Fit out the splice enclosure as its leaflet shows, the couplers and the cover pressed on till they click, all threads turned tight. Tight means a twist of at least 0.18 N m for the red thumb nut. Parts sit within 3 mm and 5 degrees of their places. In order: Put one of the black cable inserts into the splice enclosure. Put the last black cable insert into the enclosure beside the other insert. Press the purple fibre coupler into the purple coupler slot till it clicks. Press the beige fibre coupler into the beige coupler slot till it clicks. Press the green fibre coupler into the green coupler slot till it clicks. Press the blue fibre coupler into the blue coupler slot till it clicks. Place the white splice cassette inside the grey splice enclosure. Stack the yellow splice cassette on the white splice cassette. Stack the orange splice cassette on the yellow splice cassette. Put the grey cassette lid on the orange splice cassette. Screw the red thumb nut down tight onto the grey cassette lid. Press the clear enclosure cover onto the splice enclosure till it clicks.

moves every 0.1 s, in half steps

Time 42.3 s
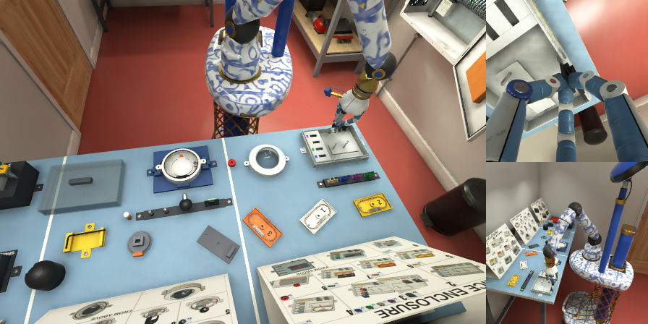C557 R597659392498599511576494565000t500492646i508505646m494502645e546537405

hold
R500500500503498497500
R500502500505498496500
R497506500
R497510500502500499500
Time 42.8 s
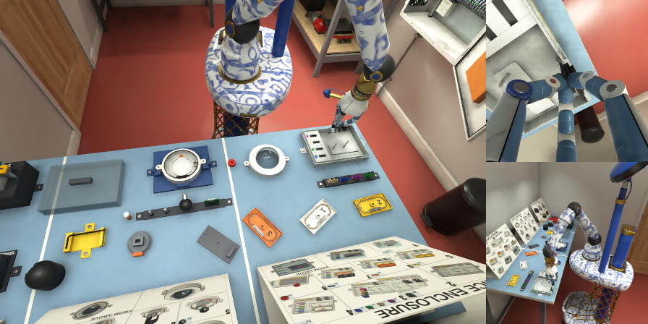C557 R597660392500599513575492565000t500492646i508505646m494502645e545538403

R500512500
R500512500
R500510500
R500510500
R500512500
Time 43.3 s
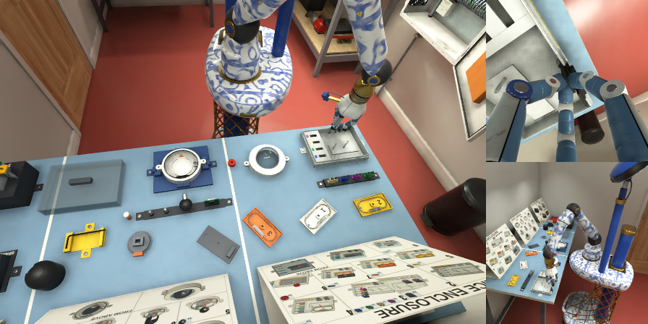C557 R597663392500599513575491565000t500492646i508505646m494502645e546539402

R500512500
R500510500
R500510500
R500512500
R500510500
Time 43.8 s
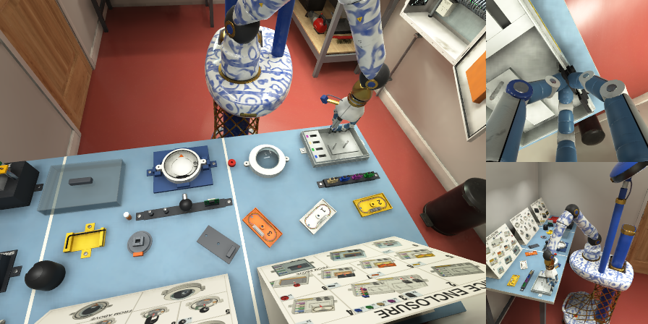C557 R597665392500599513575491565000t500492646i508504646m494502645e548541401

R500500500
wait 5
Rt500509495i486492492m513494492
R500502500t500504498i494497497m506498497
Rt500499500i501500500m499500500
Rt500499500i501501500m499501500
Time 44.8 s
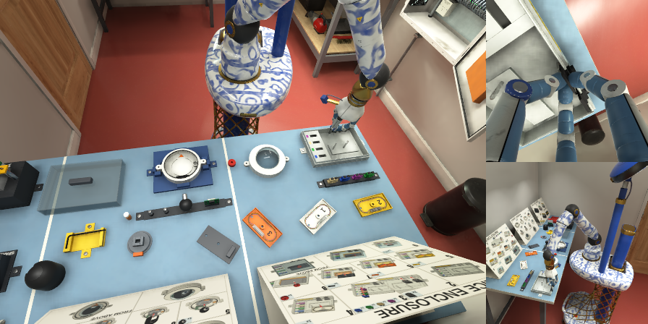C557 R597665392500599513575491565003t500491646i510505647m493502646e548541401

Rt500499500i501501500m499501500
Rt500498500i501501500m498501500
Rt500496500i503502500m496503500
Rt500489500i508505500m489507500
Rt500487501i509505500m488509501
Rt500493501i505503500m492506501
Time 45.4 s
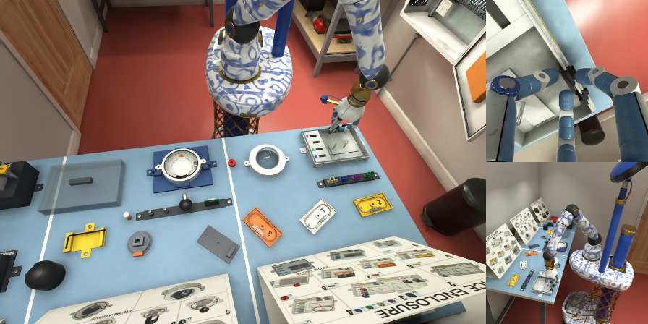C557 R597666392500599513575491565022t500480646i517510646m484508646e548541401

R500498500m497503501
R500482497500506503500t500498500i503502500m498502500
R501464492500518503500
R504456476498540504500i502501500
R507456455495560507500
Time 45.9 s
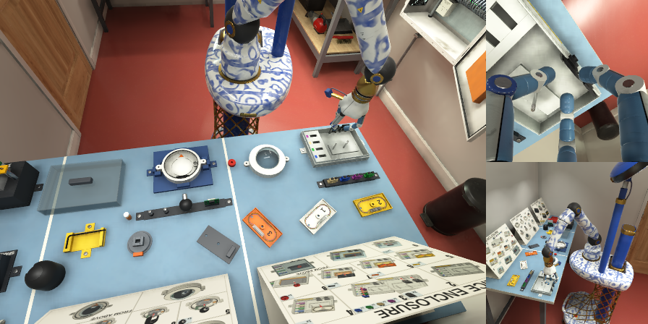C557 R597659388500599512587494549032t500476647i521512646m479512646e546538403

R511466441495572509500
R512476436495576509500
R510486434496578508500
R512492436495578507500
R512498436494578508500
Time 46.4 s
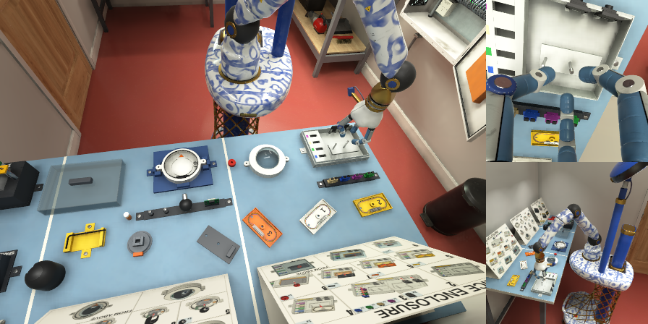C557 R600654372500600508598502482032t500476647i521512646m479512646e549540404

R511500439494578505500
R510500437494578505500
R509500436494578505500
R510502434495578504500
R512506433494578502500
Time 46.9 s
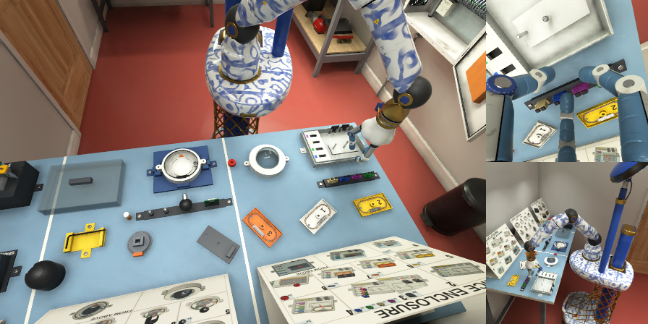C557 R603654355500600504562503422032t500476647i521512646m479512646e555546401

R514514432493576501500
R512522433493572501500
R509530445496554501500
R505536462497530500500
R500526482497512500500
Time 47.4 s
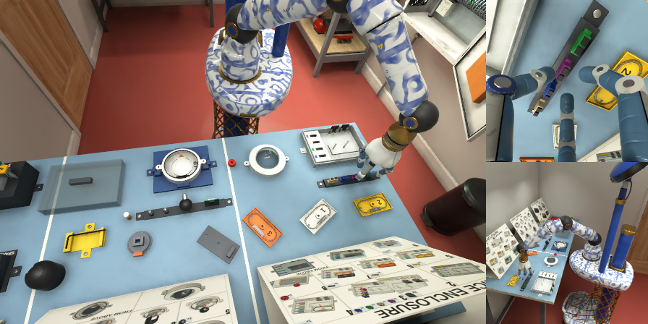C557 R606661341500600501520501402032t500476647i521512646m479512646e562557396

hold
hold
hold
R497512500500500500500
R494524499500502500500
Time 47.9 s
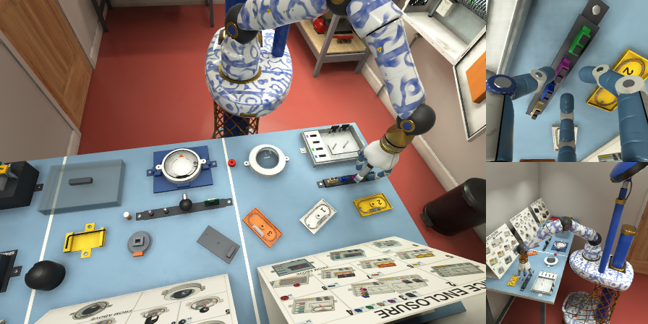C557 R605663341500600500519500402032t500476647i521512646m479512646e562558396

R494528499
R497522500t500503500i498499500m502499500
R498514501t500505500i496498500m504498500
Rt500505500i496498500
Rt500505500i496498500m504498500
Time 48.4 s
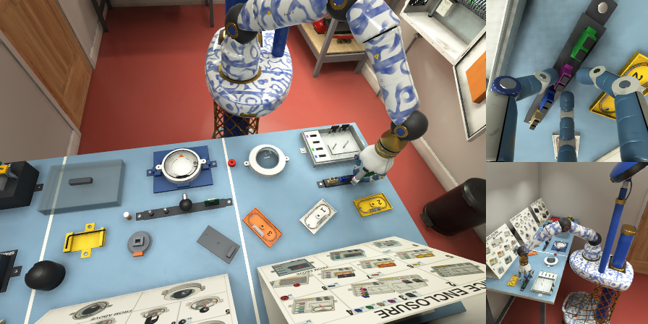C557 R605667341500600500518500402024t500481647i517510646m482510646e563561395

Rt500505500i496498500m504498500
Rt500505500i496498500m504498500
R499500498t500505500i496497500m504498500
Rt500500499i496497500m504497500
Rt500504498i495497498m504497498
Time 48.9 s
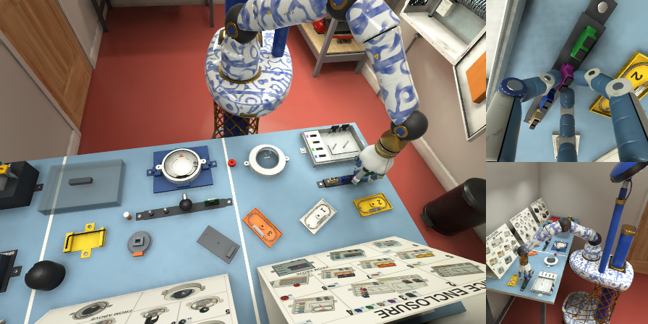C557 R605667340500600500518500402014t500485647i513508647m487508647e563561395

R500500500t500514493i485491491m514491491
Rt500522488i477486483m523486483
Rt500523486i477485481m524485481
Rt500525485i481486484m518486485
R500496497i482486485m517486486
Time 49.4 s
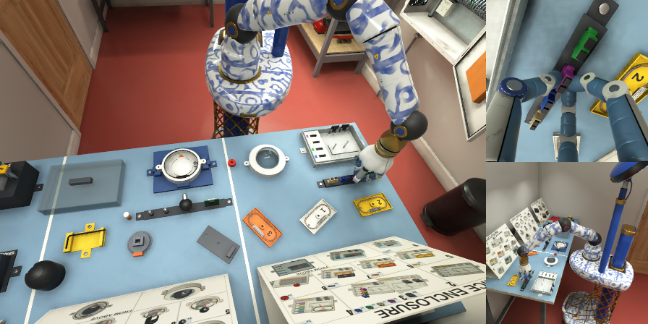C557 R605667341500600500518500402004t500486646i505506643m494506643e563561395

R500478497t500524486
R497458503499500498500e494474518
R480446527
R461444556499498498500
R443458581
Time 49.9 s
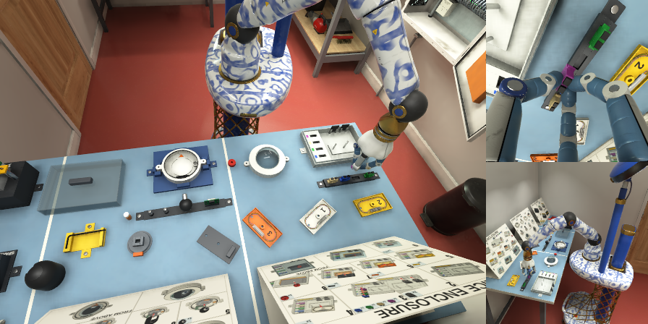C557 R599656348501600499519499402004t500487646i505506643m494506643e559550401

R431474599498498501500t500524485i483485485m516485486
R427490607498498501500
R426498608500496500500
R426506605500498500500
R433516597500498500500i484484486m515484487
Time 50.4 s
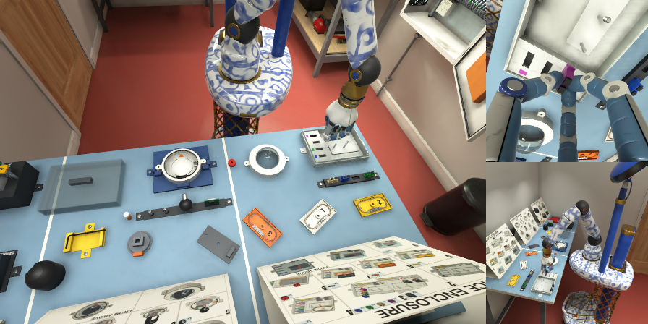C557 R581655375502600497521497402004t500487646i505506643m494506643e546532416

R451526572
R470532543
R487522519
hold
R498500501
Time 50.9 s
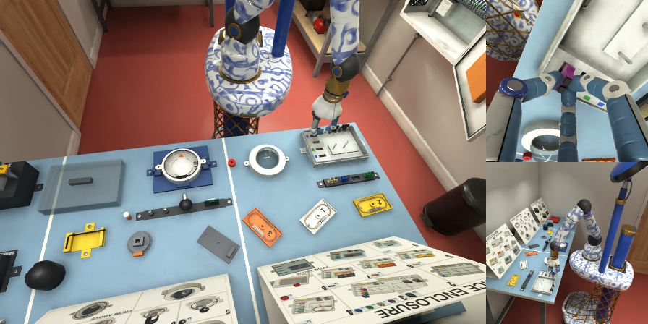C557 R576660383502600497521497402004t500487646i505506643m494506643e544530419

hold
hold
R499500498504500505500
R497502500508498506500t500525484i485483486m514484487
R499504498507498505500
hold
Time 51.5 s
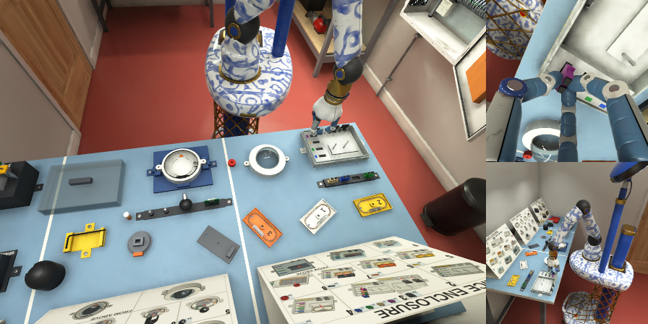C557 R575661383499600501522501402004t500487646i506506643m494506643e545532417

R500504500m513483488
R500504500
R500504500
hold
R498504501i486483487
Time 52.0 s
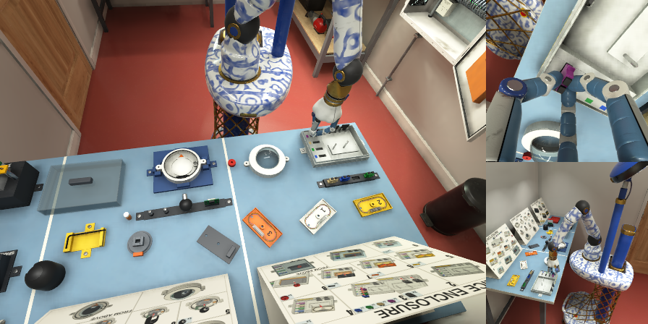C557 R575662383499600501522502402004t500486646i505506643m494506643e546532417

R500504500
R500504500
Rt500526483i487483487m512483489
R500506500
R500510500
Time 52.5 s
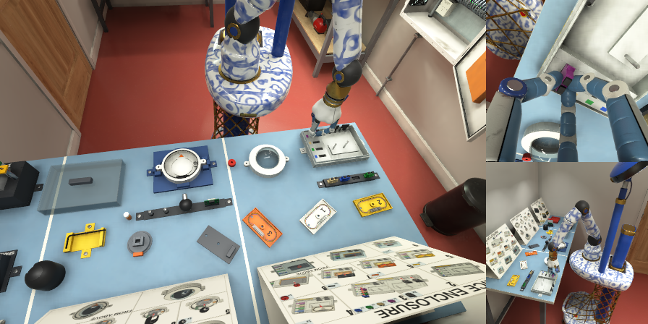C557 R575663383499600501522502402004t500486646i505506643m494506643e546533416

R501508502
hold
hold
hold
R500502500t500538469i475477473m524477475
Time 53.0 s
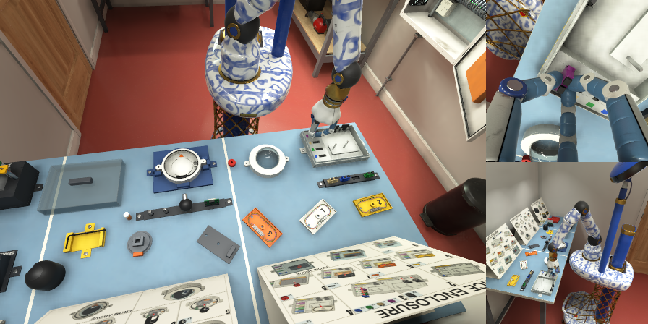C557 R575664383499600501522502402004t500487646i505506643m494506643e547533416

R500506500t500544456i466473456m534473458
R500510500t500545455i466473455m534473457
R500512500t500544456
R500512500t500542460i466472454m538476450
R500516500t500543461i464476451
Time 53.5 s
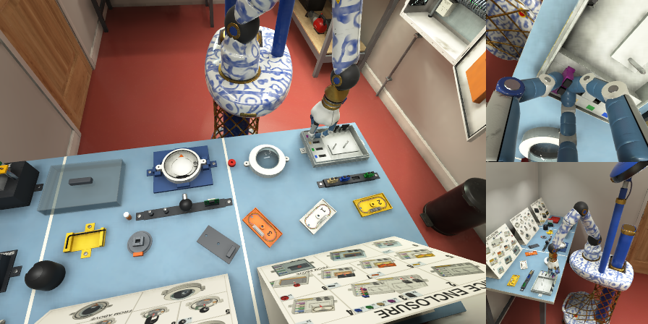C557 R575666383499600501522501402002t500487644i504506642m495505642e548534415

R500518500t500542463
R502500499t500541466
Rm537476451
R502500499
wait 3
R500500500t500540468i465476455m536476454
Rt500522488i479486482m522486482
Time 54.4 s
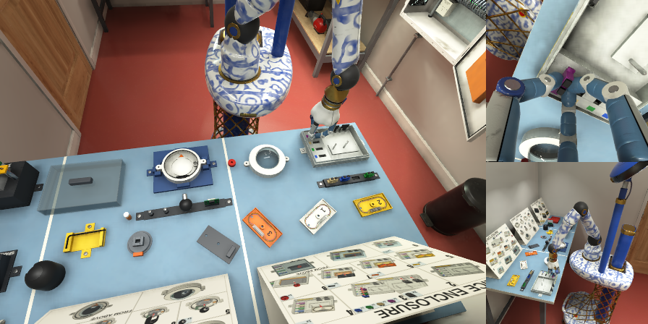C557 R575666383499600501522501403002t500487644i504506642m495506642e548534415

R500498500t500499500i499500500m501500500
Ri501500500m499500500
Rt500499499i500500499
Rt500499499i501500499m499500499
Rt500498499i501501499m498501499
Rm499501500
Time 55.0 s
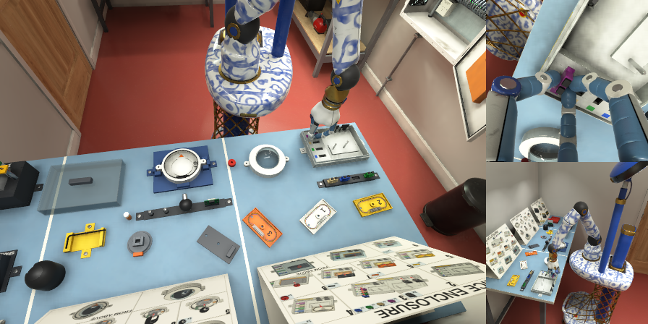C557 R575666383499600501522502402010t500483644i507508642m491508643e548534415

hold
R500496500t500498501i504502501m496502501
R501476494t500496501i510503503m492503502
R503456482500502500500t500495502i511503504m491503503
R511450444i509502503m492503502
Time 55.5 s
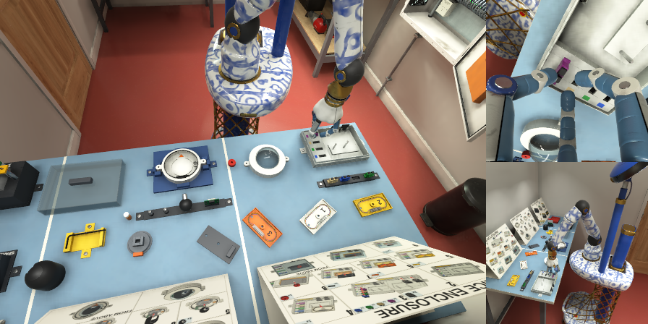C557 R576660380499600501521502402025t500478646i516511645m484511645e546532416

R520456405500502500500t500498501
R526474375499502498500i503501501m497501501
R527492366499504498500
R527506363t500499500
R526516372497502500500i501500500m499500500
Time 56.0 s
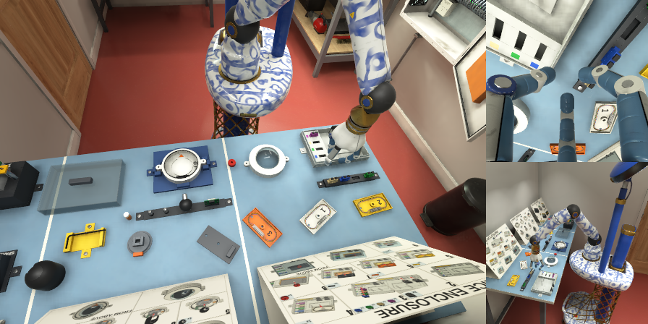C557 R582656348499600502519502402031t500476646i520512646m480512646e549541403

R518528405496502498500
R511536441
R505526475
R502512493
hold
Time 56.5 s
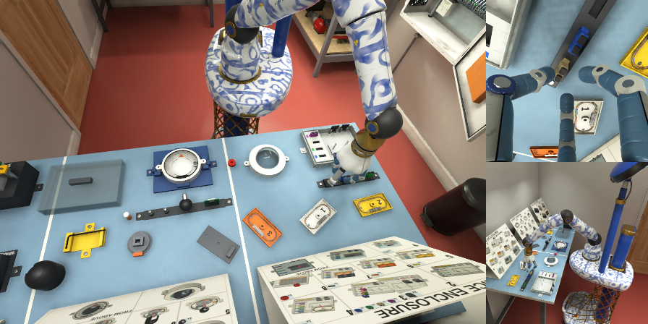C557 R584661337500600500518500402032t500476646i521512646m479512646e552550393

hold
R497512500
R493524501
R493526501
R497520500t500502500i498499500m502499500
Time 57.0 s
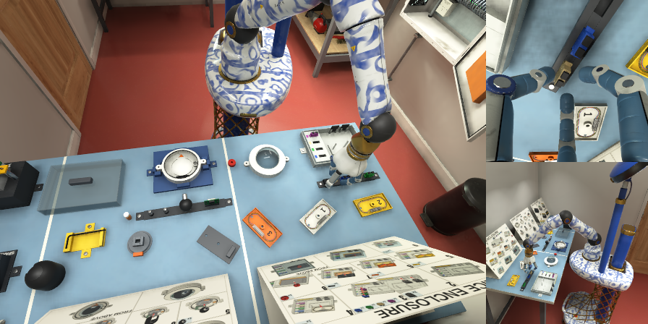C557 R583666337500600500519500402032t500476646i521512646m479512646e553552392

R500512500t500504500i496498500m504498500
R500506500t500504500i496498500
Rt500504500i496498500m504498500
Rt500504500i496498500m504498500
Rt500504500i496498500m504498500
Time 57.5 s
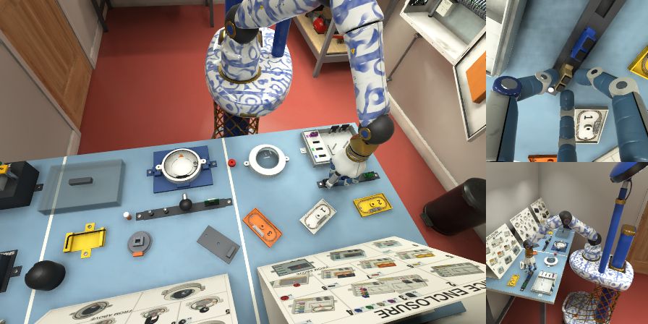C557 R583667337500600500519500402019t500482646i515509647m485509647e553553392

Rt500504500i496497500m504497500
Rt500504500i496497500m504497500
Rt500499500i496497500m504497500
Rt500504498i494497497m506497497
Rt500514493i485491490m516491490
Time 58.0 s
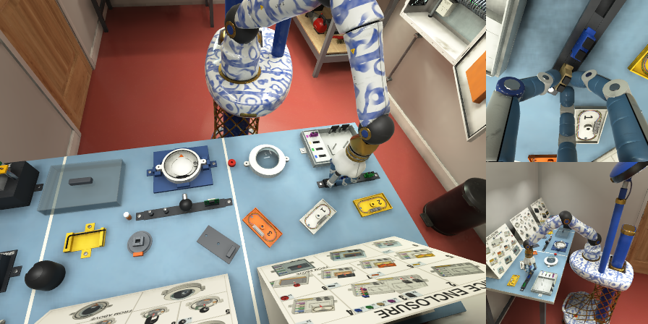C557 R583667337500600500519500402010t500484646i509506646m490506646e553553392

Rt500523487i477486482m522486482
Rt500524486i479485483m520485483
R499496498t500524486i481485484m518486485
R499482498500498500500i482485485m517486486
R500466500500490500500t500523487m517485486
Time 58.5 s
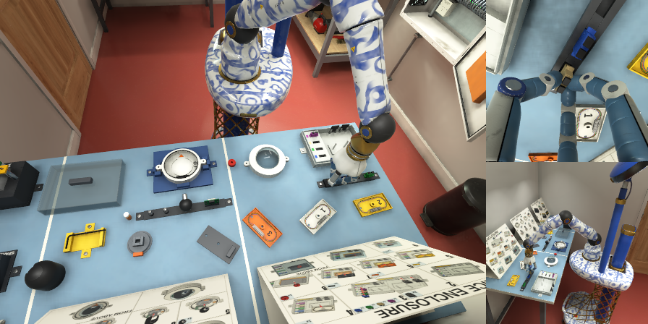C557 R583665337500600500520500402004t500486646i505505644m494505643e553552392

R498462507500468500500t500523486i483484485
R496468517500446500500
R496474527502432499500t500522487i479486482m520486483
R496480532502426499500
R494486534501422502500e482476512
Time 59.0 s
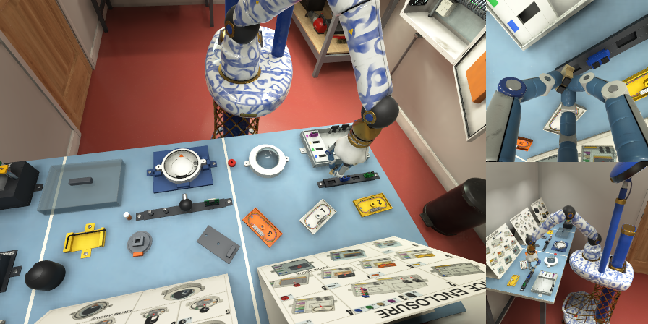C557 R582658342500600500562500422004t500486646i505505644m494505643e546545394

R494490534501422502500e483480511
R495492535503422500500e479482507
R492494535503422500500
R494496534503420500500
R496498532502422499500
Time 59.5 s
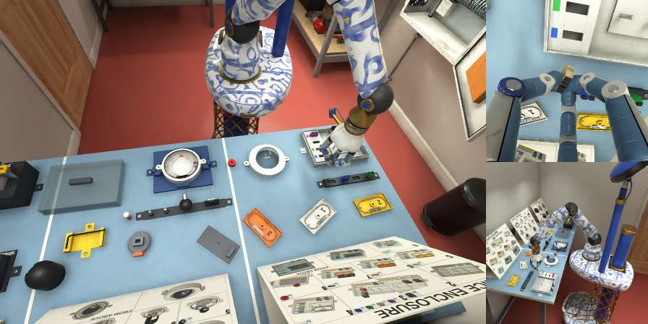C557 R581656351499600501599501489004t500486646i505506644m494506643e541540396

R494500531502422499500
R493500532503422500500
R494500534503422500500
R494498534503422500500
R494498534503422500500
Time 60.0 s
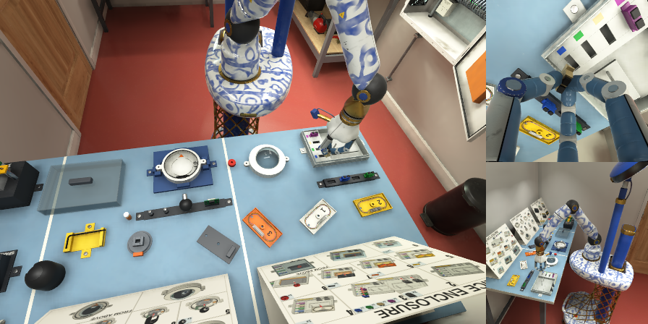C557 R579656360498600501583501556004t500486646i505506644m494506643e536537396

R494500534503422500500
R493500532503422497500
R492500535503422497500
R494498536502422499500
R494500536503422500500
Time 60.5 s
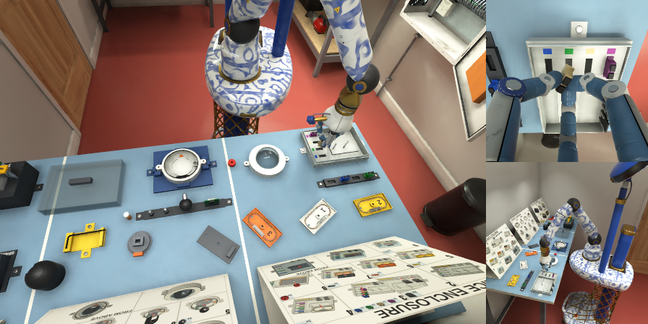C557 R578656368498600502532499595004t500486646i505506644m494506643e531535397

R492504538504424499500e490494503
R492510538504430499500
R494516534502448499500
R495520525502468499500
R496514514
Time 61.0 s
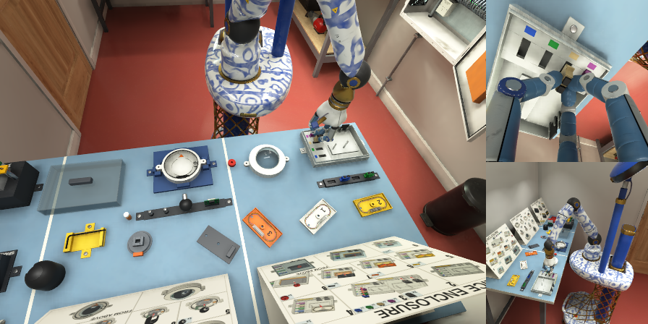C557 R576660377497600502478497598004t500486646i505506644m494506643e530535396

R498504504500496500500
R500500500
hold
hold
R501500502495502497500
R501502504492502494500
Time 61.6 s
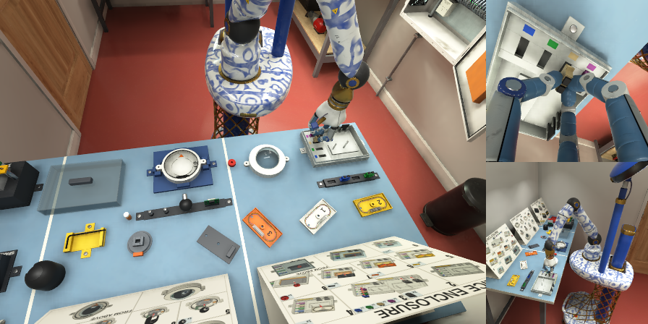C557 R576660377497600502478498597004t500486646i505506644m494505643e530535397

R501504504493500495500
R500506500
R500506500
R500506500
R500504500
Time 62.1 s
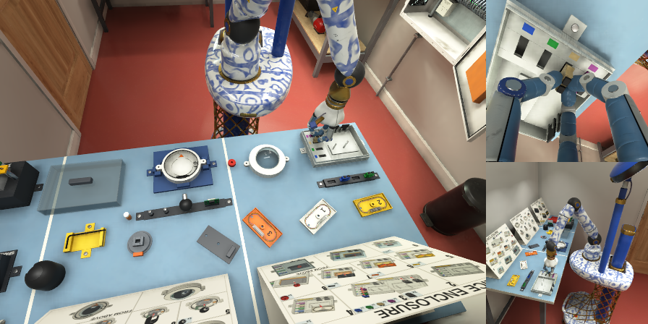C557 R576662378500600498478502598004t500486646i505506644m494505643e531534398

R500504500
hold
R500502500i480485483
R499504498
R499504498
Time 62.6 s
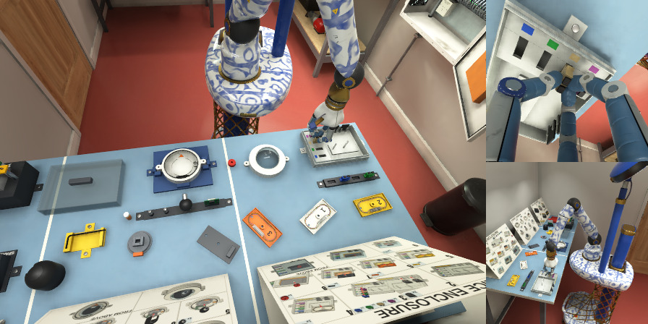C557 R576663378500600498478502598004t500486646i505505644m494505643e531535397

R498506501
R500508500
R500508500
hold
hold
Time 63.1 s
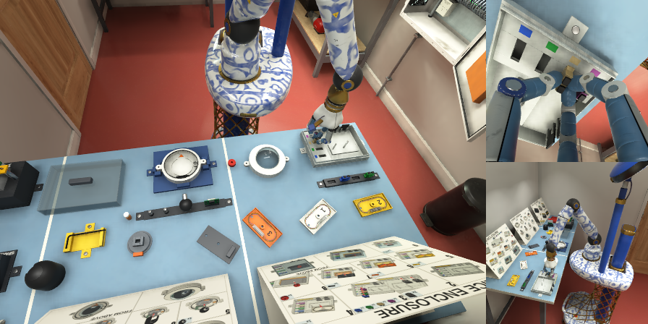C557 R576664378500600498478502598004t500486646i505505644m494505643e532536397

hold
R500502500t500533477i469479467m531480468
R500506500t500541465i462475449m538476450
R500510500t500541464i461475447m538475448
R500512500
R498514501
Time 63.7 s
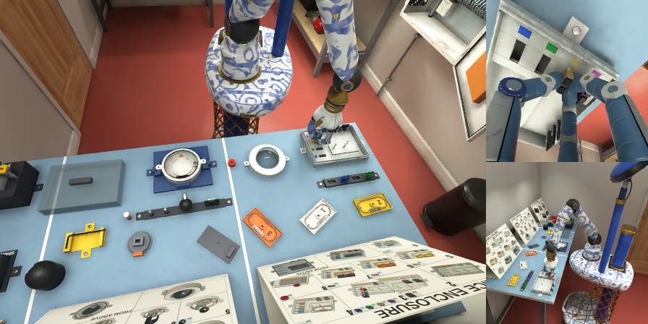C557 R576665377500600498478502598002t500488645i505506643m496506642e533536396

R498518501m537475449
R498522501
R500500500m537475450
Ri462474448
hold
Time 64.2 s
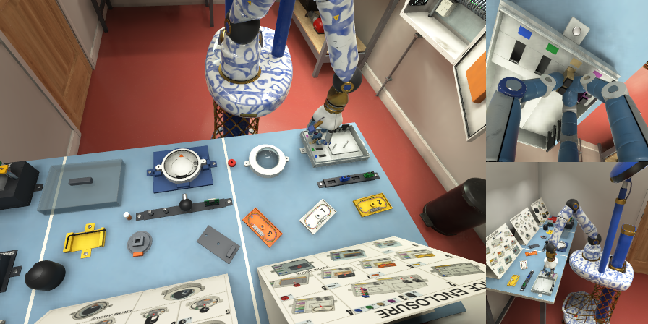C557 R576666377500600498478502598002t500488644i505506643m496506642e533537396

hold
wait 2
R500498503t500532477i467478464m532478465
Rt500512494i486491491m513491491
R500496503t500499500i500500501m500500501
Ri501501500m500501500
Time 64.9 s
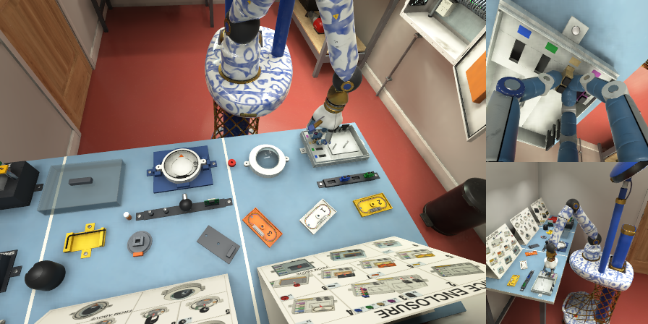C557 R576665378500600498478502598006t500484646i506507645m494507644e533536396

R500500500t500500499i501501499m499501499
Rt500500499i501501499m499501499
Rt500498499i502502499m498502499
Rt500498499
Rt500498499i501501500
R500496500t500497500i506502501m494502501
R502480499t500495502i509503503m490503503
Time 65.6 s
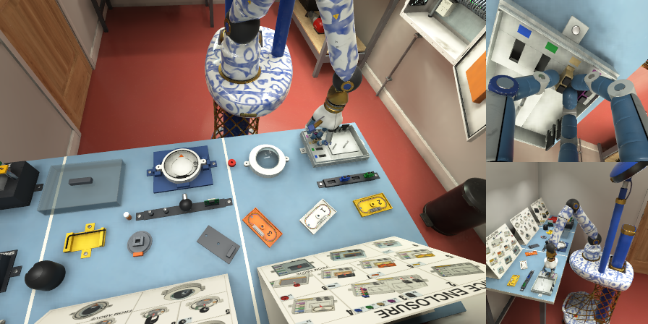C557 R576665378500600498478502598013t500481644i509509643m492509643e533536396

R509466492i509503502m490503503
R532464473i507502502
R561472452500502500500t500498501m496501502
R581484435503502500500m497500501
R591494428503502500500t500499500
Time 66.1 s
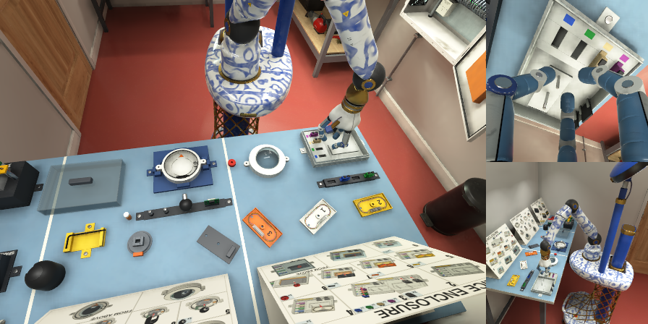C557 R587658369500600499479501598031t500476647i520512646m480512647e534539393

R594500425502502499500i501500500
R594502425499504498500
R591502428499504498500
R584506433
R562516449
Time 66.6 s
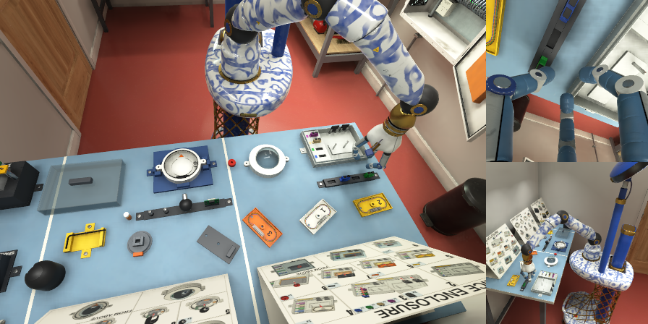C557 R611658350499600500481499598032t500476646i521512646m479512647e547558383

R539522468499500498500
R517516486
hold
R502500499
hold
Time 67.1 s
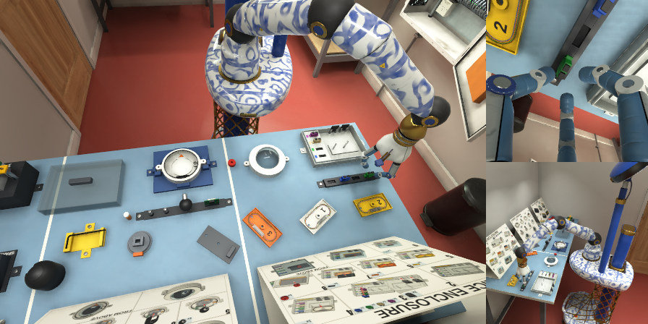C557 R616661346500600500481500598032t500476646i521512646m479512647e552564381

R500500500
R498502501
R497512503
R496524501
R497526503
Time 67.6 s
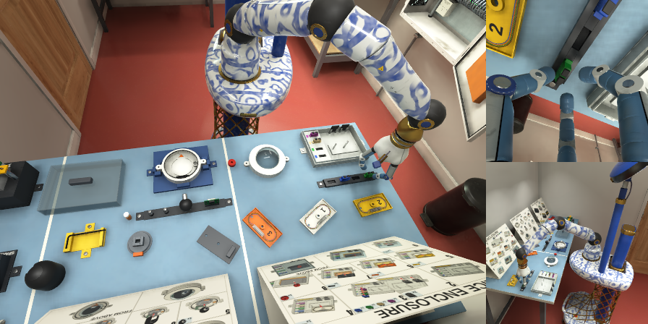C557 R616665346500600500481500598032t500476646i521512646m479512647e552565381

R498522501t500503500i498499500m503499500
R500514500t500505500i496498500m504498500
Ri496498500m504498500
Rt500505500i496497500m504497500
Rt500505500i496497500m504497500
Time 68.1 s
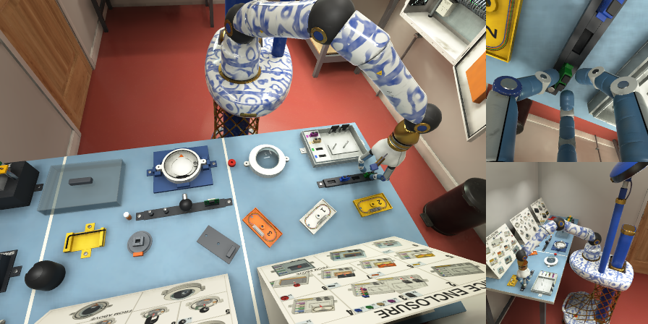C557 R616667346500600500481500598022t500481646i517510647m483510647e552567380

Rt500505500i496497500m505497500
Rt500505500i496498500m505498500
Rt500499500i495497500m505497500
Rt500505498i494496497m506496497
Rt500514493i485490490m516490489
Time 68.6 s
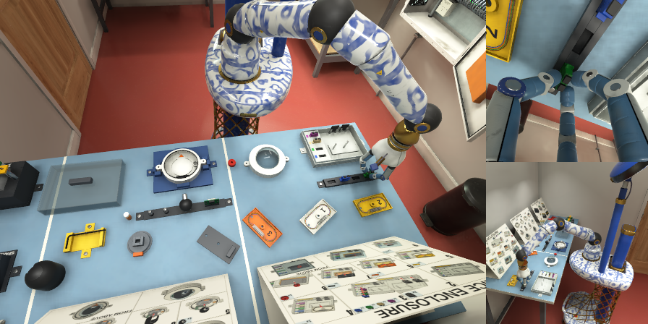C557 R616667346500600500481500598010t500485647i510506646m490506646e552567380

Rt500522487i477486481m524486480
Rt500523486i477486481m523485481
Rt500524486i479486484m520486484
R500496503i480486484
R498478504t500523487
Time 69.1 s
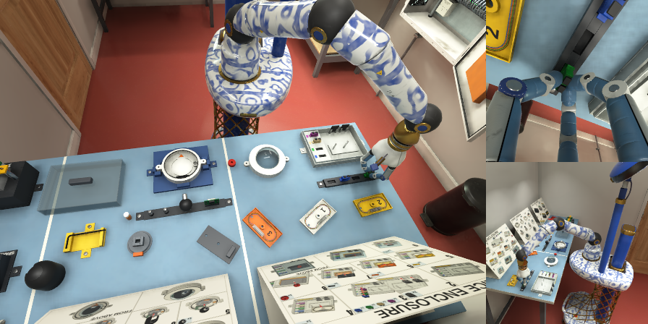C557 R616667346500600500481500598004t500486646i506506643m495506643e552567380

R489456509
R460446528
R427448547501498502500
R402466563
R388484572501500504500
